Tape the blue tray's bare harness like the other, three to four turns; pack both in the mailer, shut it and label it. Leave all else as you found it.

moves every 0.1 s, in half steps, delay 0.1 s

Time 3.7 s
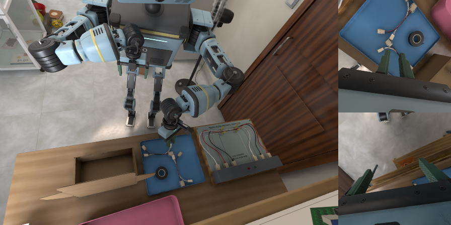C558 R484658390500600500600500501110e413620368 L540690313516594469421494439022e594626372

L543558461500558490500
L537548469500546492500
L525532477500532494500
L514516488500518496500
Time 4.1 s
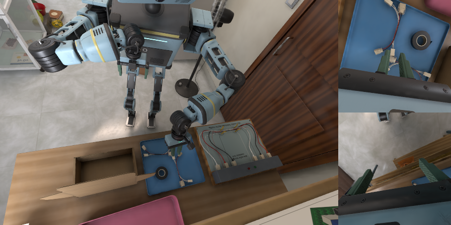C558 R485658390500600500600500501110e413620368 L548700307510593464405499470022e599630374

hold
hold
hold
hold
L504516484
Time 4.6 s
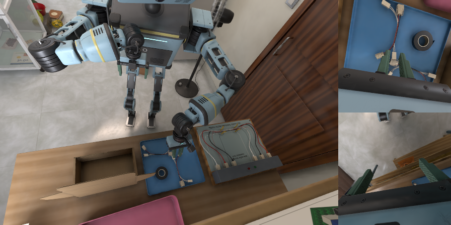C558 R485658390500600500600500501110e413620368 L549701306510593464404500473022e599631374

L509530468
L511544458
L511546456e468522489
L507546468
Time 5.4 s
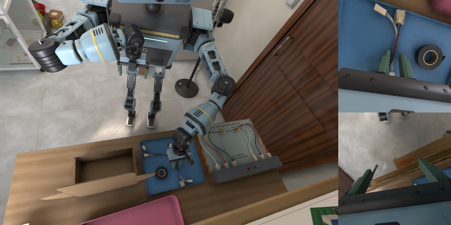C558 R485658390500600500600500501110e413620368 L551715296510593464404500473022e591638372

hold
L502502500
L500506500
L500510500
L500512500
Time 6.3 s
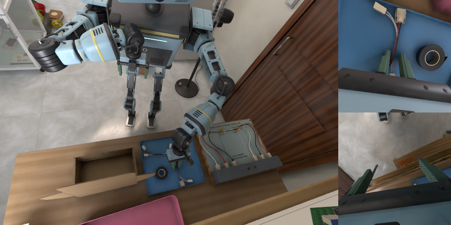C558 R485658390500600500600500501110e413620368 L552716296510593464404500473022e591639372

hold
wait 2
L500500500500500500478
hold
L500498500
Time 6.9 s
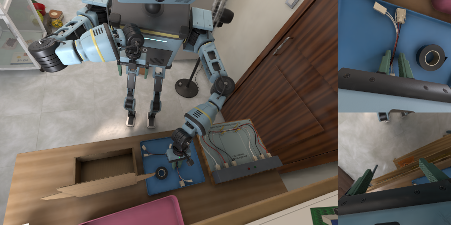C558 R485658390500600500600500501110e413620368 L552716296510593464404500473005e591639372

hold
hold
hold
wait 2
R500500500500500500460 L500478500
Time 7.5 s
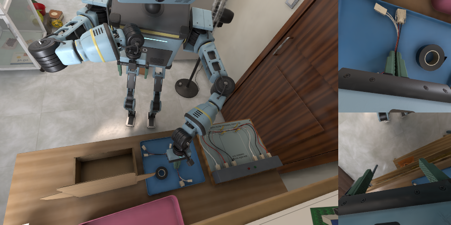C558 R485658390500600500600500501110e413620368 L552716296510593464404500473003e591639372

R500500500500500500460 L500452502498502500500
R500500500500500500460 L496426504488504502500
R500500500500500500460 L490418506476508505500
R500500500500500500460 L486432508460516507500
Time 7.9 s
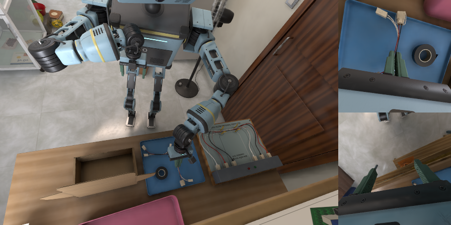C558 R485658390500600500600500501074e413620368 L551704296508590458403497475005e598633374

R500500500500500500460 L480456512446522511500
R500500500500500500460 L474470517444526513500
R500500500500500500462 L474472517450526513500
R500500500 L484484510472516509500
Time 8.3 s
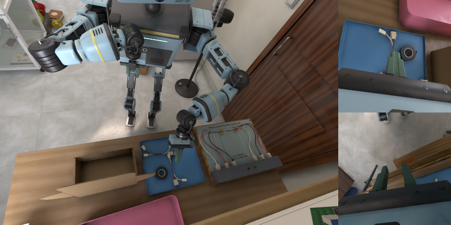C558 R485658390500600500600500501017e412620368 L546694299493568427401484495000e611636382

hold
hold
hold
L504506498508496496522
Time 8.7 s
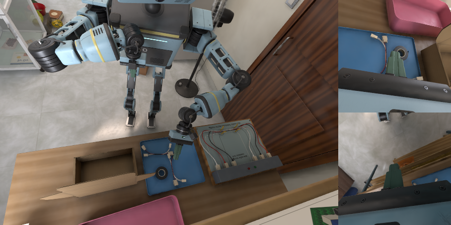C558 R484658390500600500600500501000e413620368 L545693300488562423402481501000e613637383

L508514494518490492500
L508520492532486489500
L506524498542484487500
L498516508548486487500
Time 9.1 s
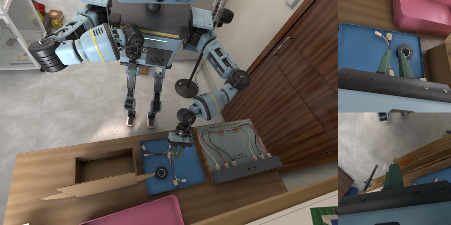C558 R485658390500600500600500501000e413620368 L547696299497575434401488490022e605633378

L488508518546490489500
L484500520538494493500
L486498516526496495500
L492498508514498498500
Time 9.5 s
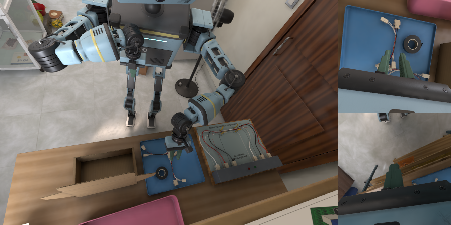C558 R484658390500600500600500501000e413620368 L544698302506591460402499482022e596629373

hold
L502500500
hold
hold
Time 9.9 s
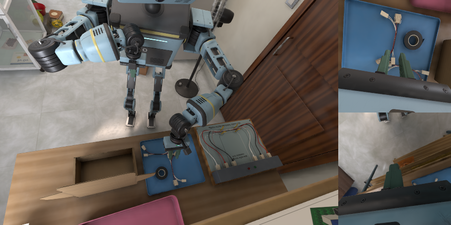C558 R485658390500600500600500501000e413620368 L544697303507593464402500481022e595629373

hold
L502514494
L504528486
L504540480500498500500
L503546478
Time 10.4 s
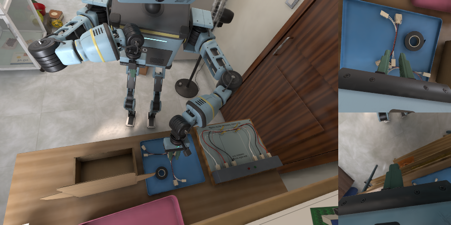C558 R485658390500600500600500501000e413620368 L544701301507593464402500481022e593632372

L504546482
L504542488
L502534492
L502528494
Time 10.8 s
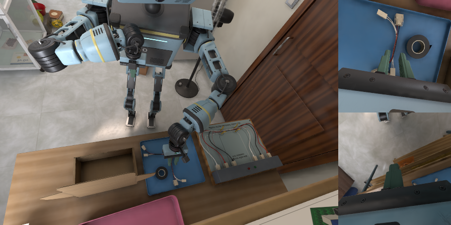C558 R485658390500600500600500501000e413620368 L545711297508593464402500480022e590638371

L500514496
hold
L500500500
hold
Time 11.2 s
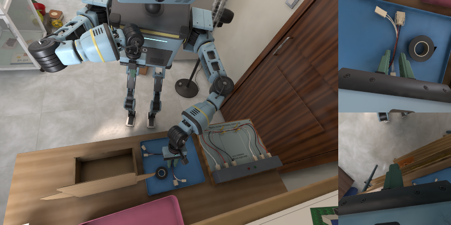C558 R485658390500600500600500501000e413620368 L545714297508593464402500481022e589639371

hold
L500506500e500496500
L500510500e498498500
L500510500
L500510500
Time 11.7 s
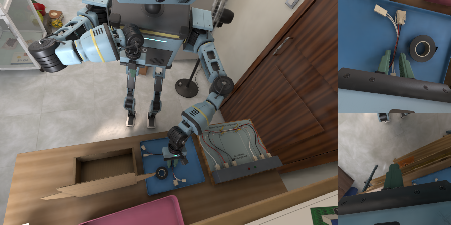C558 R485658390500600500600500501000e413620368 L545715297508593464402500480022e589639371

L500512500
L500512500
L500500500
hold
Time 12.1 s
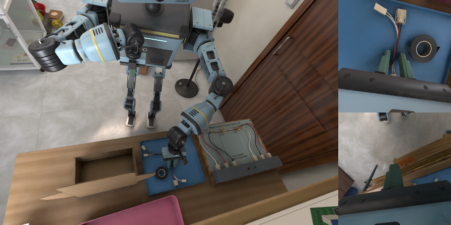C558 R485658390500600500600500501000e413620368 L545716297508593464402500480022e588639371

hold
hold
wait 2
L500500500498500500478
L500498500
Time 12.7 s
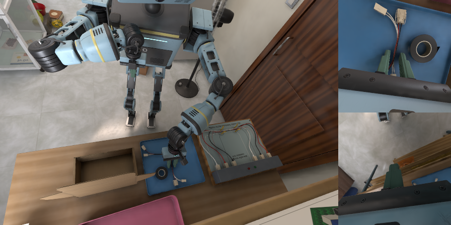C558 R485658390500600500600500501000e413620368 L545716297508593463402500480017e589639371

hold
hold
hold
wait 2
L500478500
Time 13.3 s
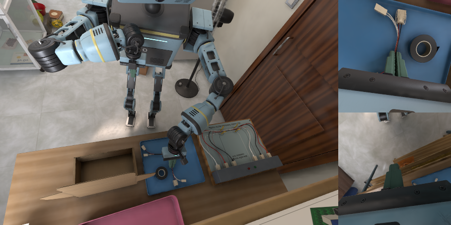C558 R485658390500600500600500501000e413620368 L545716297508593463402500480003e589639371

L500452500498500502500
L496428502490504504500
L492418506478508505500
L488432510460514509500
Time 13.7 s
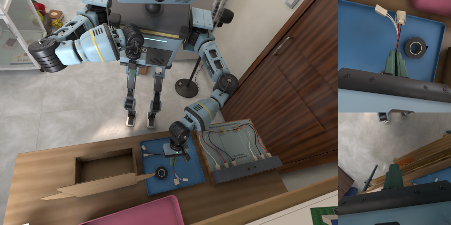C558 R485658390500600500600500501000e413620368 L544702297504589455401496483003e596633373

L482456512448520513500
L478468517444526515500
L474468519444530517500
L473466523448536519500
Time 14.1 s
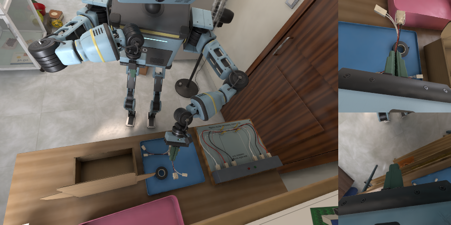C558 R485658390500600500600500501000e413621368 L540693300486564425401484505003e610636381

L473466525452540519500
L473466527454546517500
L473466531458550513500
L473468533464554509500
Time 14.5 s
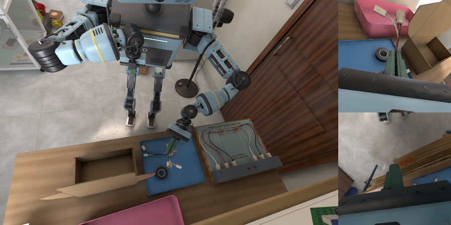C558 R485658390500600500600500501000e413620368 L534685306453533418412480543003e620645393

L473470535470558507500
L473472539474560501500
L475472541478560495500
L477474543482562486500
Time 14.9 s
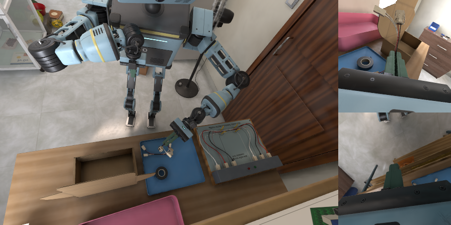C558 R485658390500600500600500501000e413620368 L528678314421519441439492579003e624650399

L477476545486562480500
L477478545487558472500
L479480544489554466500
L483482542489550458500
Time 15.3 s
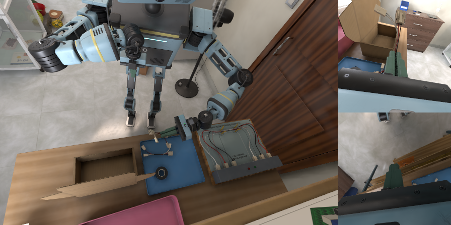C558 R485658390500600500600500501000e413620368 L523674324408532476478508597003e622640393

L487482540489544452500
L491484538487536448500
L493486536485530444500
L493484532481522442500
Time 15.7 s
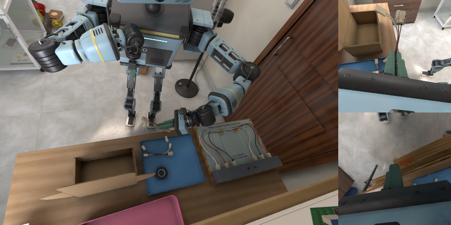C558 R485658390500600500600500501000e413620368 L521670332423563497512519597003e617622386

L495482528477516441500
L497482526471508441500
L499480522467502443500
L498478520461496447500
